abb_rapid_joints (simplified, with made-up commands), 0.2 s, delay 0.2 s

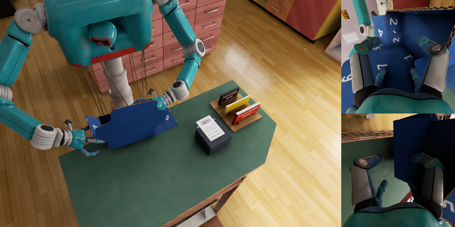R joints 38 52 -44 89 105 -65 -24, 456 -202 80, -3 71 -70, 68 53 51, 75, tips 0 -47 123, 44 0 122, 0 41 123, -46 0 123. L joints 28 28 -41 92 104 -42 -27, 433 -2 106, 11 -97 -24, -68 10 -73, 96, tips 0 56 123, 54 0 123, 0 -54 123, -53 0 122. Torso joints 560. Base. Camera 1003 -132 918, -53 26 -81, 43 90 1
T_ROB_R: MoveAbsJ [37.7,51.9,-43.8,88.8,104.7,-65.3,-24.2], v10, fine, tool0;
T_ROB_R: g_MoveTo 74.9;
T_ROB_R: Set_thumb [0.0,-46.9,123.2];
T_ROB_R: Set_index [43.8,0.0,122.5];
T_ROB_R: Set_middle [0.0,41.4,122.6];
T_ROB_R: Set_ring [-46.4,0.0,122.8];
T_ROB_L: MoveAbsJ [27.9,27.7,-41.1,91.9,103.6,-42.2,-26.7], v10, fine, tool0;
T_ROB_L: g_MoveTo 96.4;
T_ROB_L: Set_thumb [0.0,56.2,122.8];
T_ROB_L: Set_index [53.7,0.0,123.0];
T_ROB_L: Set_middle [0.0,-53.6,123.0];
T_ROB_L: Set_ring [-52.9,0.0,122.2];
Set_torso [559.7];
Set_base [0.0,0.0,0.0];

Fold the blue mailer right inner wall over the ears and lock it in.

T_ROB_R: MoveAbsJ [38.1,49.5,-45.8,89.0,102.0,-63.5,-22.5], v60, fine, tool0;
T_ROB_R: g_MoveTo 87.8;
T_ROB_R: Set_thumb [0.0,-46.6,122.4];
T_ROB_R: Set_index [48.9,0.0,123.3];
T_ROB_R: Set_middle [0.0,53.6,123.3];
T_ROB_R: Set_ring [-46.7,0.0,122.8];
T_ROB_L: MoveAbsJ [27.5,25.8,-41.3,89.1,105.7,-44.4,-28.5], v60, fine, tool0;
T_ROB_L: g_MoveTo 93.9;
T_ROB_L: Set_thumb [0.0,54.2,122.8];
T_ROB_L: Set_index [54.0,0.0,122.8];
T_ROB_L: Set_ring [-70.3,0.0,120.7];
Set_base [-0.1,0.0,0.0];
